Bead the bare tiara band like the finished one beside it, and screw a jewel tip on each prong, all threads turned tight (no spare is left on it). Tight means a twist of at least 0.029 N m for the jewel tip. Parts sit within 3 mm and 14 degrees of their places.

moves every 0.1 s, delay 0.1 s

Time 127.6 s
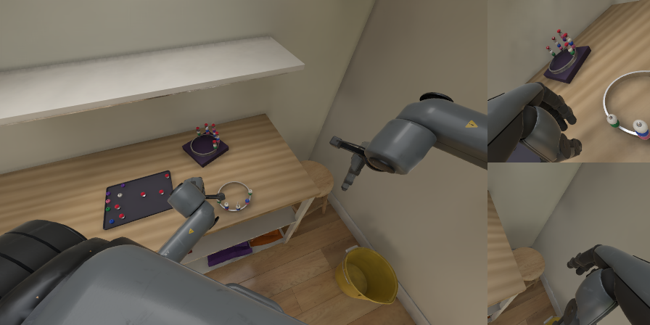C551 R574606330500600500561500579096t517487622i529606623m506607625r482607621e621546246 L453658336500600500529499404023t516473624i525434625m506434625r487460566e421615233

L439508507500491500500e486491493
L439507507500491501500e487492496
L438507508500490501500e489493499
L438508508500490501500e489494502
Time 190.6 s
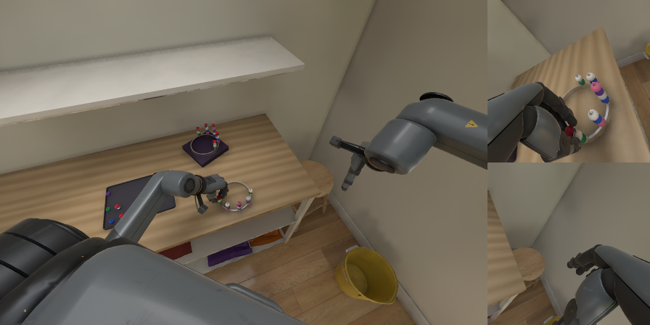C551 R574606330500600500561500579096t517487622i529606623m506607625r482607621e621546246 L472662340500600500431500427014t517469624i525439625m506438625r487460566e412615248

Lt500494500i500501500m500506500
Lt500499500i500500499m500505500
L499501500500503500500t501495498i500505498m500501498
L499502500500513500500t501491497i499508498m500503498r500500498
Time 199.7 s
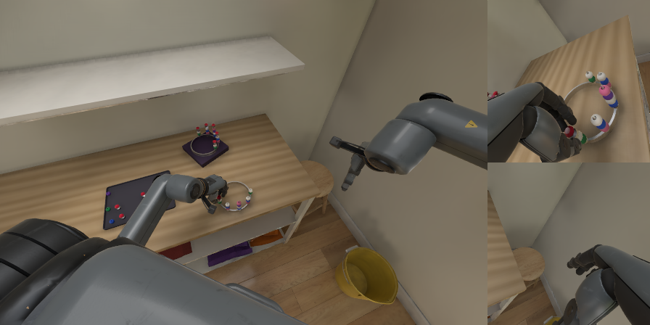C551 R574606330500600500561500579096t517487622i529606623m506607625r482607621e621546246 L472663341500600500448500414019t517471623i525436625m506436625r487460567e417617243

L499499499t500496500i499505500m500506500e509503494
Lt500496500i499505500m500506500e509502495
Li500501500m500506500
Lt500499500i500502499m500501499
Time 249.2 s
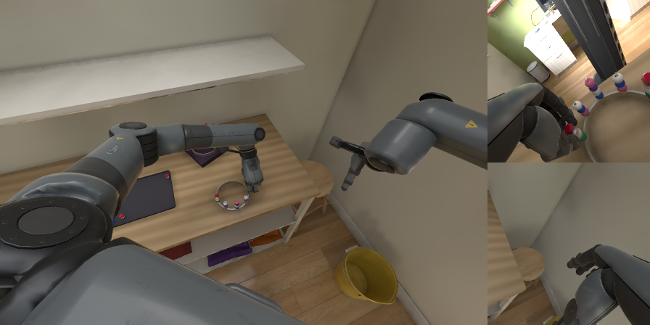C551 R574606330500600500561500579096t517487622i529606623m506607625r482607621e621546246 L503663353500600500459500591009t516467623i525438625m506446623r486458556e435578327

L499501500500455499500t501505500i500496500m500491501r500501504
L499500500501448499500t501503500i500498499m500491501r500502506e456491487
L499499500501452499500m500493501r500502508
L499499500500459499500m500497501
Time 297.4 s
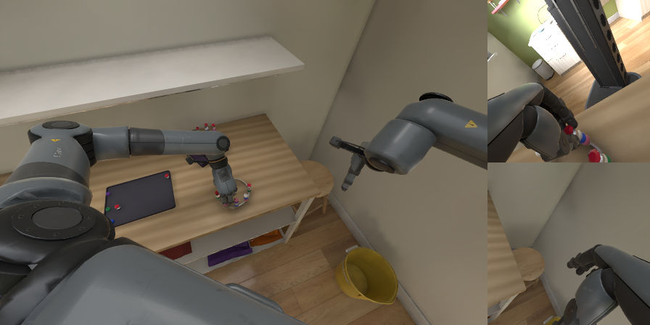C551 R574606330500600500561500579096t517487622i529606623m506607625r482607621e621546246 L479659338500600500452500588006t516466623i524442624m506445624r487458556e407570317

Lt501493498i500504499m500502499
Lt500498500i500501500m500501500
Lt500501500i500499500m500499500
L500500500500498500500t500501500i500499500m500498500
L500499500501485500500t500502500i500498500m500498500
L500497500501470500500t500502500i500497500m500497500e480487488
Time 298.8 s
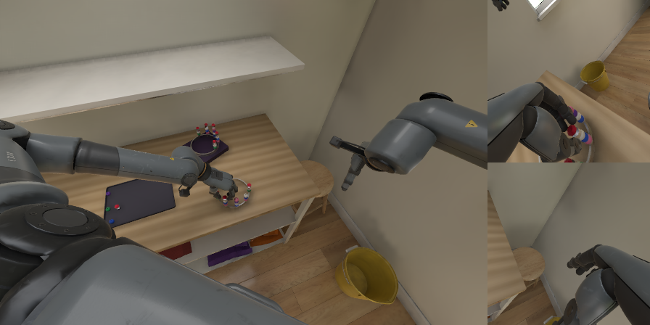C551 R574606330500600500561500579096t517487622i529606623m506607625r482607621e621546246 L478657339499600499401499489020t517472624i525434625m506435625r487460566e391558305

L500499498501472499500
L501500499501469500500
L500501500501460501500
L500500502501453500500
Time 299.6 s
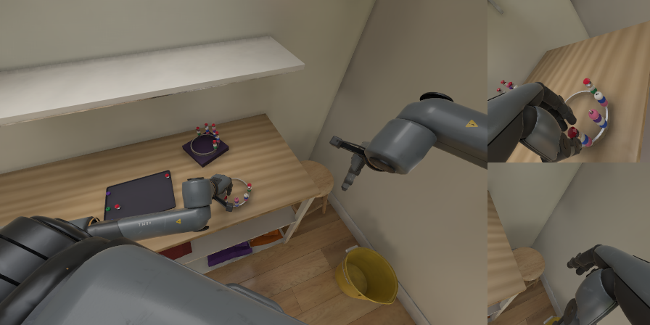C551 R574606330500600500561500579096t517487622i529606623m506607625r482607621e621546246 L478657339501600499480500402021t517472624i525434625m506435624r487460566e391594275

L501502500500444501500
L501503499500446501500
L501505498500453502500e556529497
L501506498499464502500e544518501
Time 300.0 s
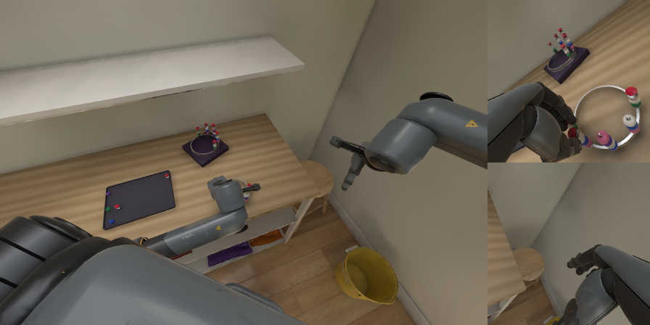C551 R574606330500600500561500579096t517487622i529606623m506607625r482607621e621546246 L478658338501600501558500419021t517472624i525434625m506435624r487460566e414616267

L501504499499481501500
hold
L499500500500499500500
hold
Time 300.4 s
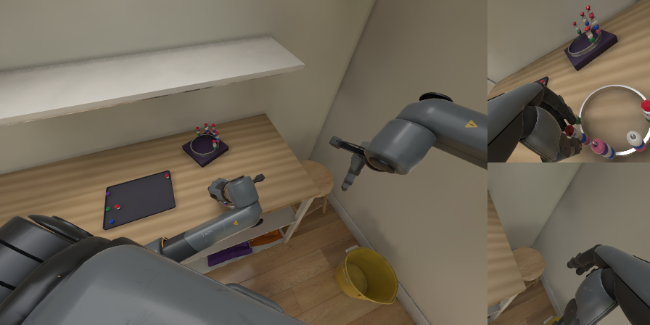C551 R574606330500600500561500579096t517487622i529606623m506607625r482607621e621546246 L478660338500600500576500435021t517472624i525434625m506435624r487460566e426621267

hold
L501499500t500497500i500504500m500503500
Lt500495500i499506500m500504500
Lm500504500
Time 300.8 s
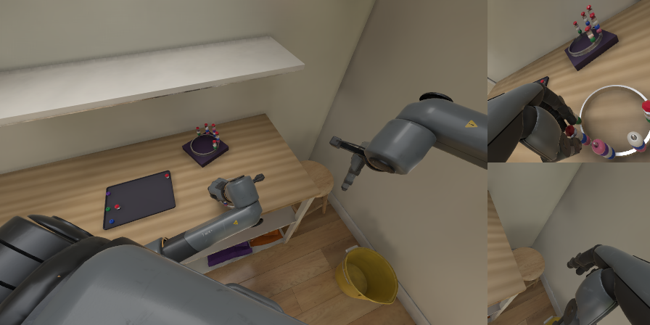C551 R574606330500600500561500579096t517487622i529606623m506607625r482607621e621546246 L478659338500600500577500436018t517470624i525436625m506436624r487460566e426621267

L499501500t500495500i499506500m500505500
Lt500496500i500502500m500504500
Lt500501500m500505500
Li500500499m500505500
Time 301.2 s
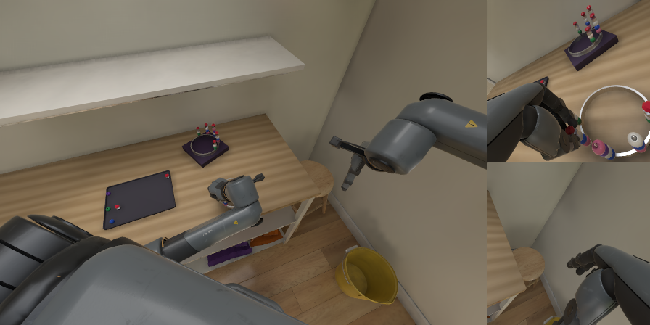C551 R574606330500600500561500579096t517487622i529606623m506607625r482607621e621546246 L478660338500600500576500436009t517467624i525440625m506442624r487460566e426621268

L500501500500502501500m500505500
L500501500500514501500t500495499i500504499m500500499
L500501500500528500500t501490498i500506499m500500499r500499498
L499501500500540499500r500500497e452477504
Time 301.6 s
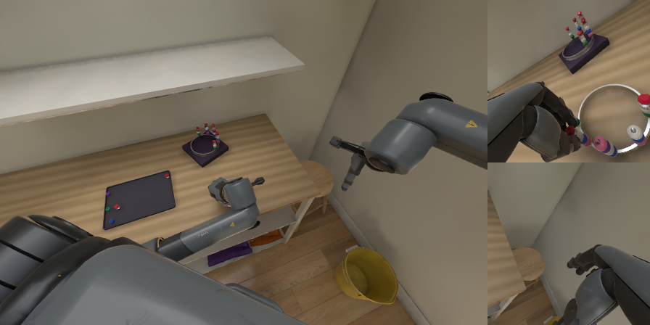C551 R574606330500600500561500579096t517487622i529606623m506607625r482607621e621546246 L478660338499600500566501425009t517468624i525441625m506445624r487460566e423620268

L499501500499547500500
L499501500499550500500t501490497i500506498m500502499r500500497
L499501500499551499500t501490497i499507498r500500497e450452514
L499501500500552499500t501489497m500503499
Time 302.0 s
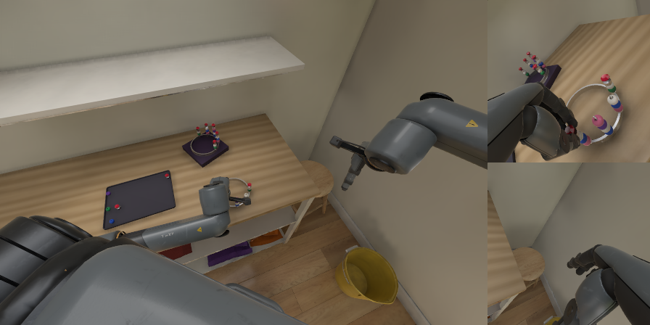C551 R574606330500600500561500579096t517487622i529606623m506607625r482607621e621546246 L478660339499600500501500400007t517466624i525441625m506444624r487460562e402607270

L499502500500552499500r500500497
L500502499499551500500i499508497
L500502499499550500500t502490497r500499497
L499502500499543499500
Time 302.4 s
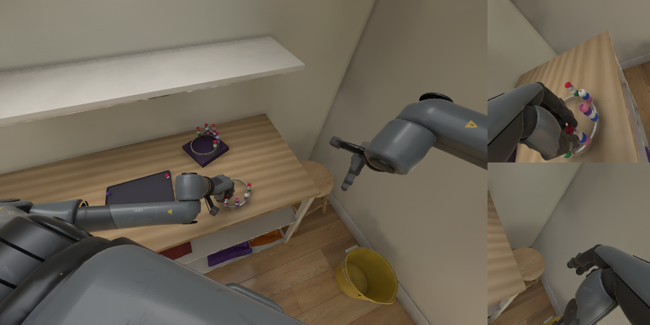C551 R575606330500600500561499579096t517487622i529606623m506607625r482607621e621546246 L479659339499600500430499429006t516465623i525441625m506444624r487460559e387584282

L499502501499535499500
L499502501499532500500r500499499
L498502501500530500500
L498502502500527500500
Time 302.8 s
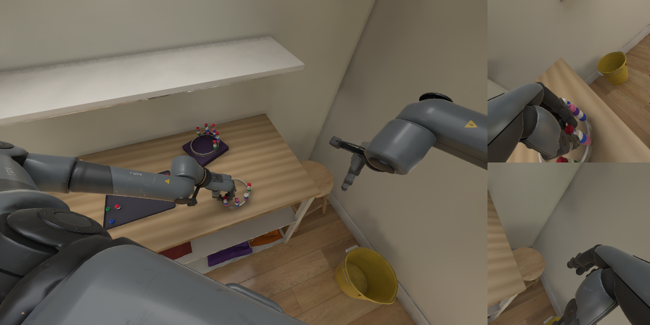C551 R574606330500600500561499579096t517487622i529606623m506607625r482607621e621546246 L479659339500600500403500476006t516465623i525441625m506445624r487458557e388564299

L497502502499526501500
L498502501499527501500
L500502500499535501500e512516511
L500502500499544501500
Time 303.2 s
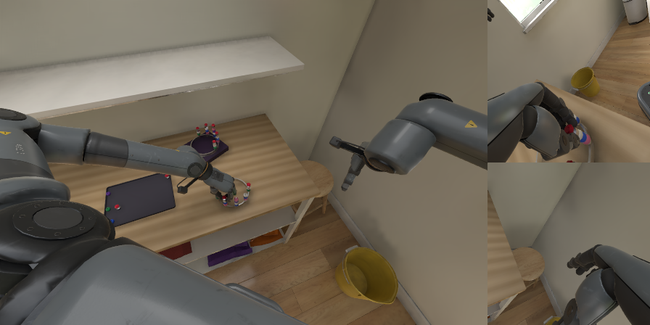C551 R574606330500600500561499579096t517487622i529606623m506607625r482607621e621546246 L479659339499600501402499517006t517465623i525440625m506445624r487458557e395556309

L500502499499549500500
L501501499499551500500
L501501499499546501500
L500501499499537501500
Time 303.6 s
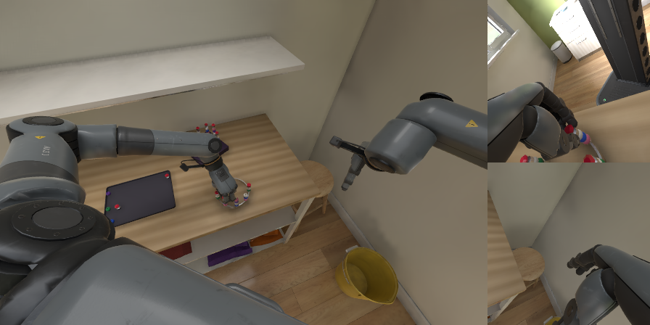C551 R574606330500600500561499579096t517487622i529606623m506607625r482607621e621546246 L479659339500600501438500578006t517465623i525440625m506445624r487458557e403566315

L500501499499523501500
hold
L500501499500502500500
hold
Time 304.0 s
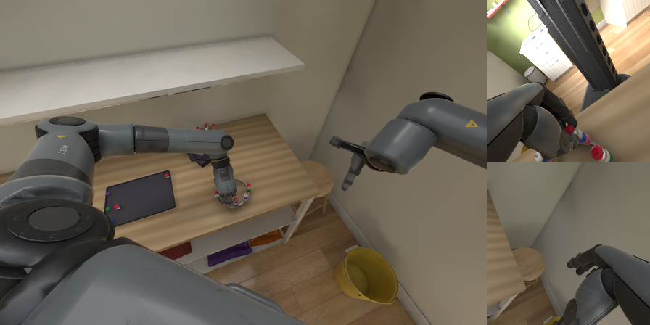C551 R574606330500600500561500579096t517487622i529606623m506607625r482607621e621546246 L479659339500600500462500592006t517465623i525441625m506445624r487458557e410569320

Lt502491498m500501500r500499499
Lt501496499i500503499
L500500499t500501500i500499500m500499500r500501500
Lr500501501
L500500500t500501500i500498500m500498500
L500499500500489500500t500502500i500498500m500497500e495495498
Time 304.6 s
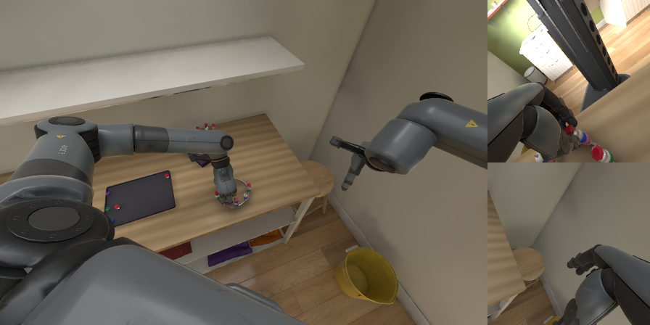C551 R574606330500600500561500579096t517487622i529606623m506607625r482607621e621546246 L479659338500600500462500593009t517467624i525439625m506444624r487458557e410569320

L500498501500474500500t500504500i500495500m500494500
L500497500500462500500t500505500m500493500r500501504
L499496500500453500500t500503500r500502506
L499497500500451500500i500499500r500502506e473479480
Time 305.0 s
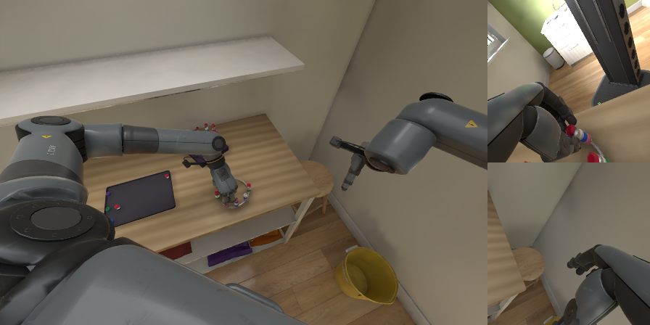C551 R574607330500600500561500579096t517487622i529606623m506607625r482607621e621546246 L479658339499600500433500574018t516471624i525435625m506438624r487458558e404566316

L499498500501453500500r500500505
L500499500501459499500i500501500r500500504
L501499499501466499500
L502499499500471499500e487504483
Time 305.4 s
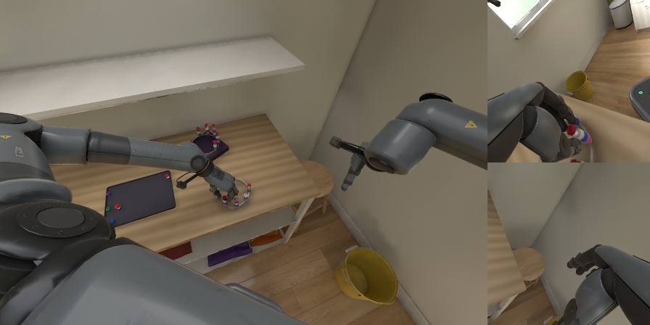C551 R574607330500600500561500579096t517487622i529606623m506607625r482607621e621546246 L478658339499600500401499513021t516472624i525434625m506436624r487460565e394558308

L502499498500472498500e484518475
L501500498501471499500
L501499498501469500500
L501499500501468500500
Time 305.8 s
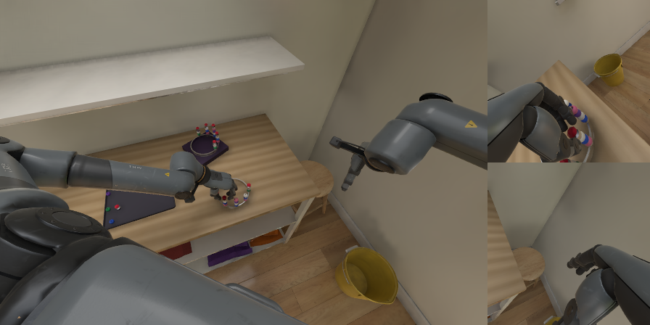C551 R574607330500600500561500579096t517487622i529606623m506607625r482607621e621546246 L479658339499600499405499469020t516472624i525435625m506436624r487460566e388563298

L501500501501463500500
L500500501501454500500
L499499501501448500500
L499498501501447501500
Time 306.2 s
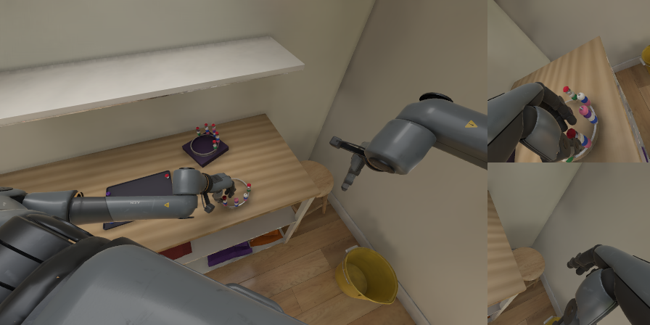C551 R574606330500600500561500579096t517487622i529606623m506607625r482607621e621546246 L479658339500600499437499422020t516472624i525435625m506436624r487460566e386582282

L499498501501448501500e537556476
L500499501501448501500
L501500500501448501500e553546490
L501502499500448501500
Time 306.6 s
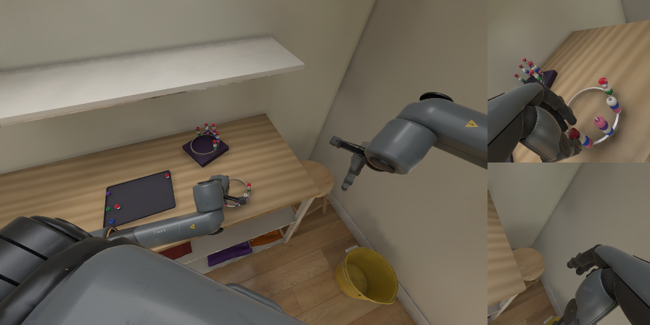C551 R574606330500600500561500579096t517487622i529606623m506607625r482607621e621546246 L478657339501600499512499401020t516472624i525435625m506436624r487460566e401606270

L501504499500452501500
L502506499500460501500e549521499
L502505499500474501500
L501502499500489501500
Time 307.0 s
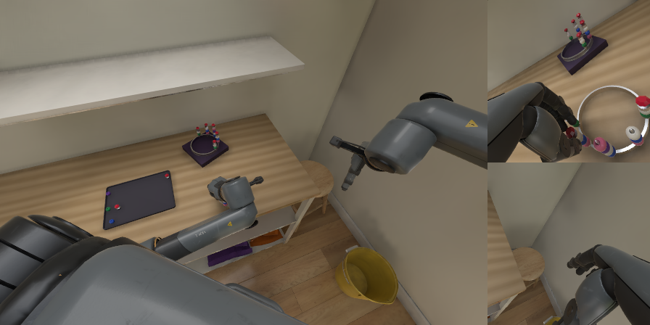C551 R574606330500600500561500579096t517487622i529606623m506607625r482607621e621546246 L478659338501600500574500432020t516472624i525435625m506436624r487460566e424620268

hold
hold
Lt500499500i500502500
L500499500t500494500i499506500m500504501
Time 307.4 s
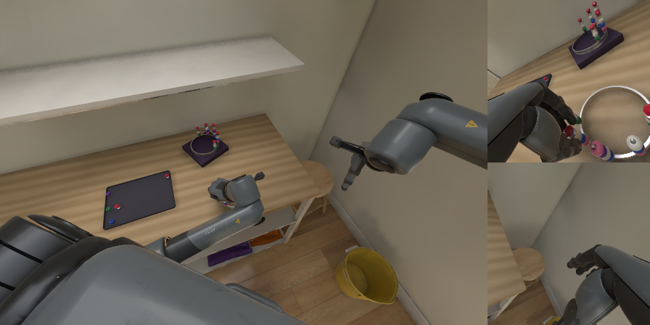C551 R574606330500600500561500579096t517487622i529606623m506607625r482607621e621546246 L478660338500600500580500440020t516472624i525435625m506436624r487460566e427621268

L499499500i499506500
Lt500494500i499507500m500505500
Lt500495500i499507500m500506500
Lt500500499i500502499m500506499
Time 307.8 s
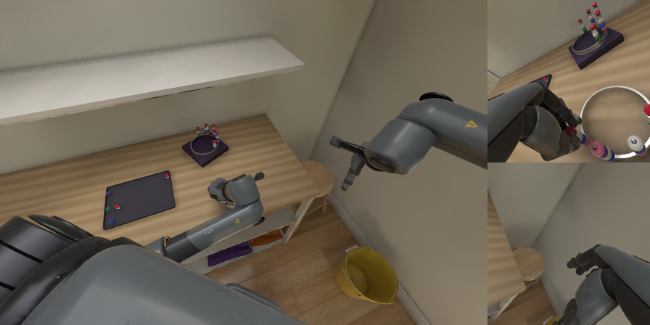C551 R574606330500600500561500579096t517487622i529606623m506607625r482607621e621546246 L478660338500600500580500440011t516467624i525441625m506439625r487460566e427621268

Lm500506500
L500501499499500500500t501496499i500504498m500501499
L500501500499502500500t501491498i499507499m500501499
L500501500500514500500t501488498i499508499m500502499r500500497
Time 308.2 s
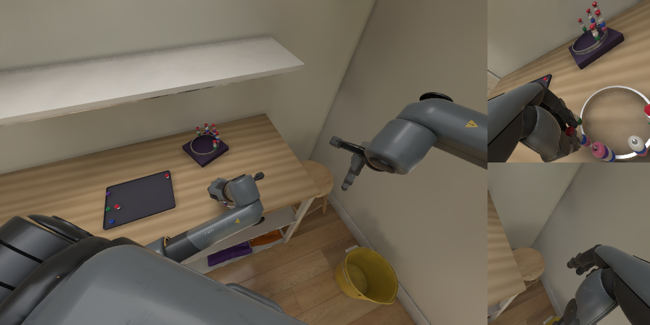C551 R574606330500600500561500579096t517487622i529606623m506607625r482607621e621546246 L478660338500600500580500440008t516468624i524442625m506445625r487460566e427621268

L499501500500529500500m500502499
L498501500500541500500i499508497m500503498r500500497e450477504
L498502500500549500500t502488496i499509497m500504498r500500497
L498502501499552500500t502487496r500500497
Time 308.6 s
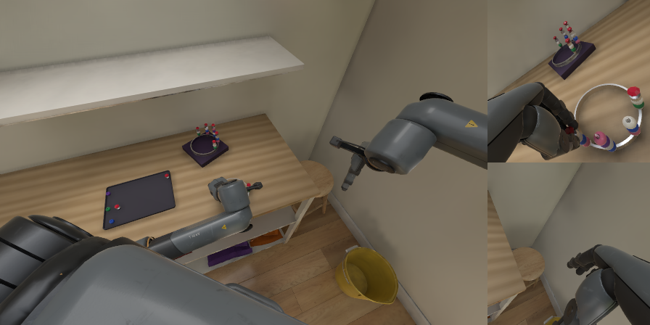C551 R574606330500600500561500579096t517487622i529606623m506607625r482607621e621546246 L478659338500600500550500414006t516467624i524443626m506444624r487460564e414616269

L499502500499552500500r500500497e449452514
L499502500500553500500r500500497
L499502500499553499500
L500503500499553499500r500499498
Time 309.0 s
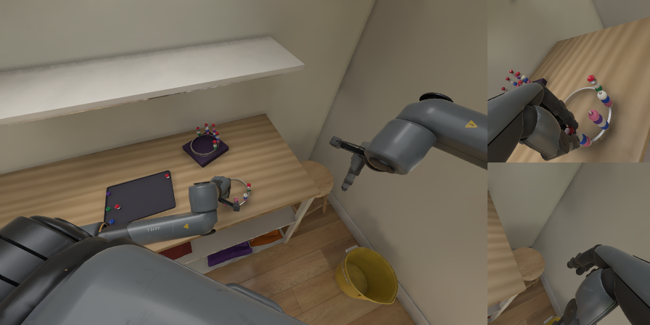C551 R574606330500600500561499579096t517487622i529606623m506607625r482607621e621546246 L478660339499600500473500404006t516466624i524444626m506445624r487460560e392596275

L500503500499552500500
L499502500499543500500
L499502501499534499500r500499499
L499503502499531499500
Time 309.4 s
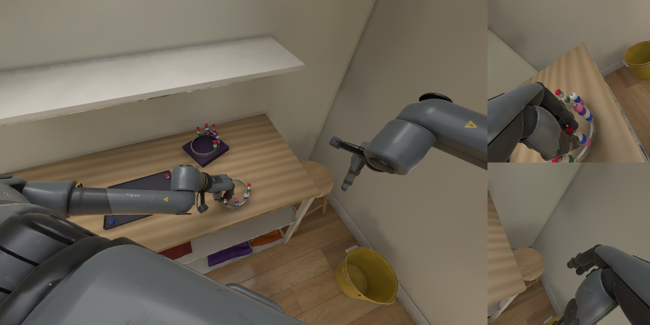C551 R575607330500600500561499579096t517487622i529606623m506607625r482607621e621546246 L479659339499600500415499448006t516466624i524444626m506445624r487459558e386572291

L498503502500529500500
L498503503500527501500t503487496r500499499
L498503503500525501500
L498503503500525501500
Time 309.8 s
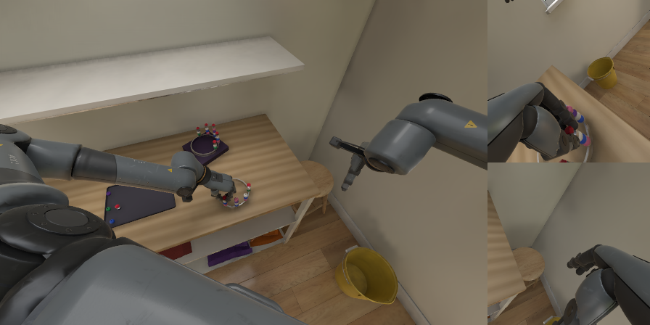C551 R574606330500600500561499579096t517487622i529606623m506607625r482607621e621546246 L479659339500600500401500489006t516466624i524444626m506445624r487458557e392558306

L499503501499530501500e511511511
L500503501499541501500
L500503500499550500500
L501502500499553500500
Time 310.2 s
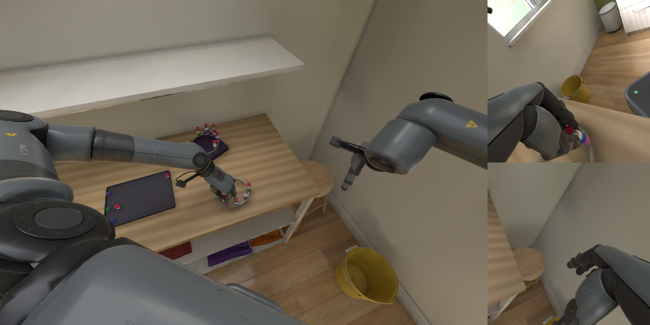C551 R574606330500600500561499579096t517487622i529606623m506607625r482607621e621546246 L479659339499600501407499537006t517466624i524443626m506445624r486457557e397560312

L501502500499550501500
L501502500499543501500
L501502499499530501500
L501502499499514501500
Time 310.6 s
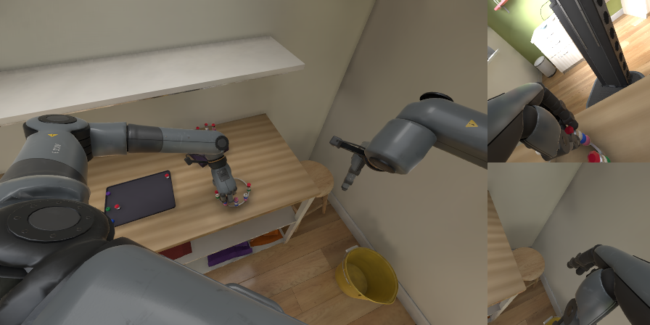C551 R574606330500600500561499579096t517487622i529606623m506607625r482607621e621546246 L479658339500600500456500590006t517466624i524443626m506445624r486457557e409567319

hold
L500502500500501500500
hold
Lt501487496m500502499
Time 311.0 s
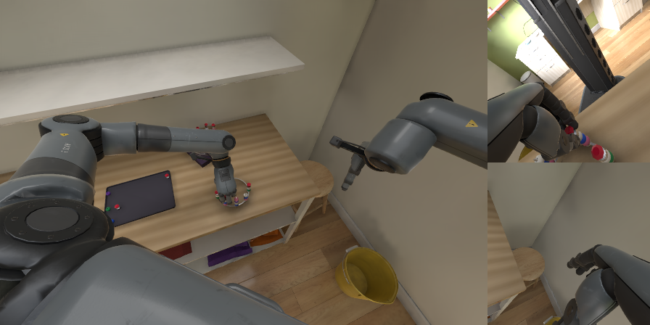C551 R574606330500600500561500579096t517487622i529606623m506607625r482607621e621546246 L479659339500600500467500594006t517466624i524443626m506445624r486457557e411569321

Lt500493498i500505498m500501499
L500501500t500499500i500501500m500501500
Lt501501500i500499500m500499500
L500500500t501501500i500498500m500499500
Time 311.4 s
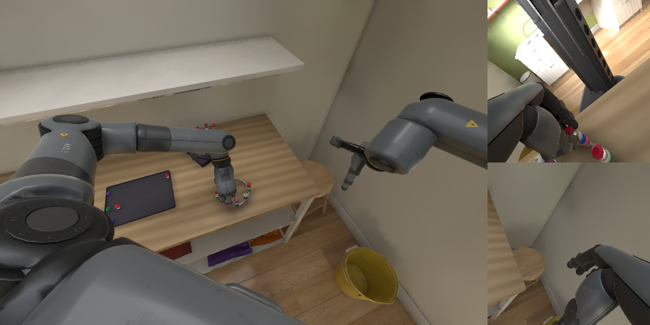C551 R574606330500600500561500579096t517487622i529606623m506607625r482607621e621546246 L479658338500600500467500595007t516467624i524443626m506445624r486457557e411569321

L500500500500493500500t501502500i500498500m500498500
L500499501500478500500t500502500i500497500m500497500
L499498501501463500500t500507499i501490499m500491500r500501503
L499497500501451500500t500504499i501491498r500501505e470481481
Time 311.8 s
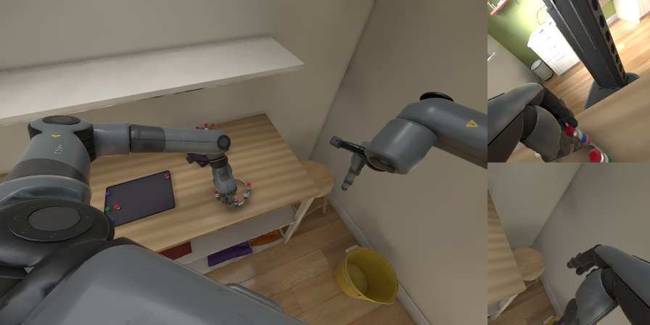C551 R574606330500600500561500579096t517487622i529606623m506607625r482607621e621546245 L479658339500600500447500585013t517470624i525439626m506442624r486457557e408568319

L499496500500448500500t500501500r500501505
L500497500500453499500i500500499r500501506
L500499500501458499500i500502500r500501505
L500500500500463500500m500500501r500501504
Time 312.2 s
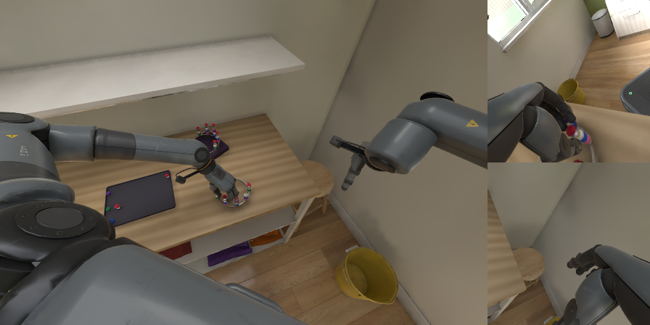C551 R574606330500600500561500579096t517487622i529606623m506607625r482607621e621546246 L479657339499600500404499527022t517472624i525433624m506435624r487459563e397560311

L500499499500469499500i500502501
L501499498501473499500r500500501
L502499497500475499500i500501500e486516478
L502499498500473499500
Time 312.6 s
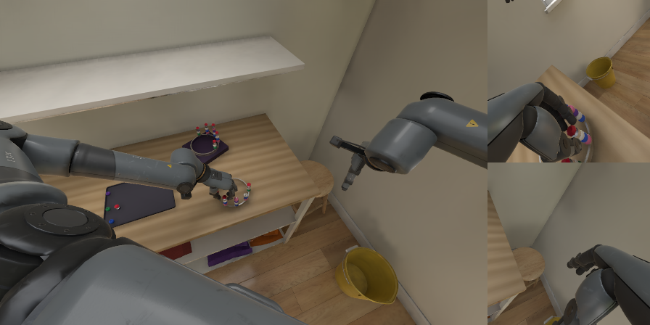C551 R574606330500600500561500579096t517487622i529606623m506607625r482607621e621546246 L478657339499600499402499481021t517472624i525435625m506435625r487460566e391557304

L500500499501468500500
L500500500501463500500
L500500501501457500500
L500500501501450500500
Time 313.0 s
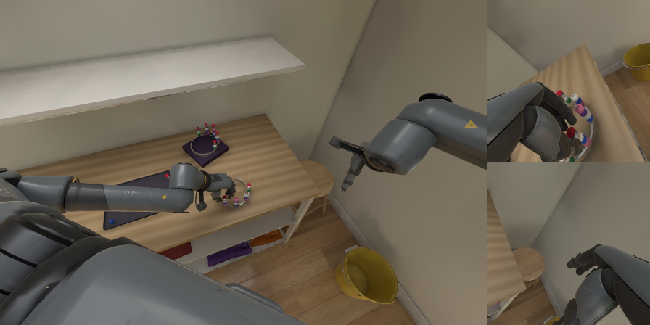C551 R574607330500600500561500579096t517487622i529606623m506607625r482607621e621546246 L478658339500600499424499435021t517472624i525435625m506435625r487460566e386571291

L499499501501444501500e520563464
L499499501501442501500
L500499501501442501500e545560480
L501501500501443501500
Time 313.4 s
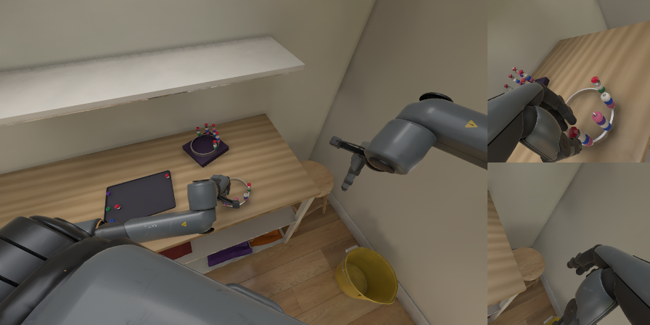C551 R574606330500600500561500579096t517487622i529606623m506607625r482607621e621546246 L478658339501600499498499400021t517472624i525435625m506435625r487460566e393597275

L502504499500446502500e559546493
L502506498499454502500e554533497
L502505498500466501500e541521498
L502503498500483501500
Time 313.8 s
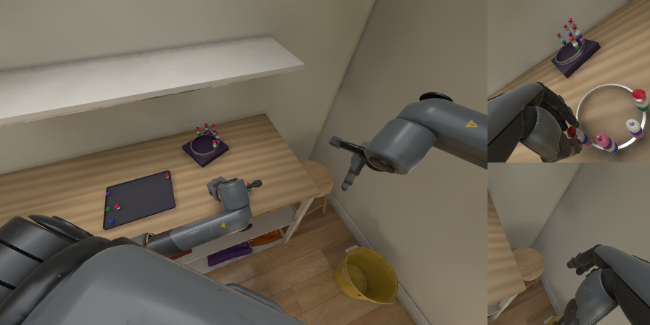C551 R574606330500600500561500579096t517487622i529606623m506607625r482607621e621546246 L477659338501600500566500425021t517472624i525435625m506435625r487460566e416616271

hold
hold
L500499501t500495500i500504500m500505500
L501499502t500494500i500505500m500506500
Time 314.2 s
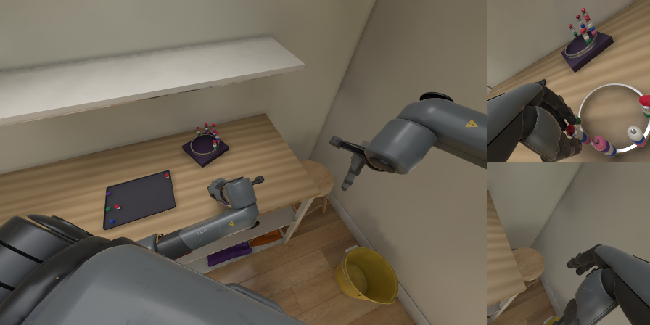C551 R574606330500600500561500579096t517487622i529606623m506607625r482607621e621546246 L478660338500600500573500431020t517472624i525435625m506435625r487460566e422619271

Lm500506500
Lt500495500i500505500m500506500
L500501500t500500499i500505500m500506500
Li500503500m500504500
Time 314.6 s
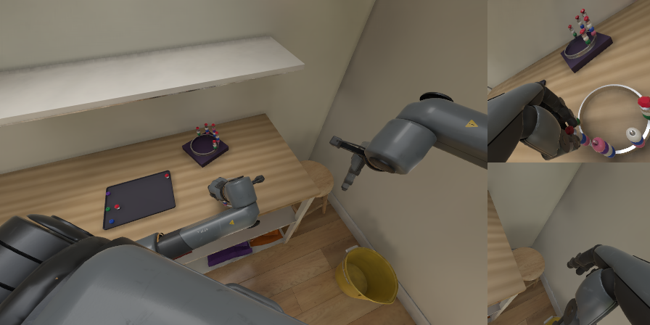C551 R574606330500600500561500579096t517487622i529606623m506607625r482607621e621546246 L478660338500600500573500431009t517467624i525440625m506442625r487460566e422619271

Lt501494498i500501499m500502498
Lt501491498i500501499r500500497
Lt501492499
L500500500500502500500t501495499r500500497
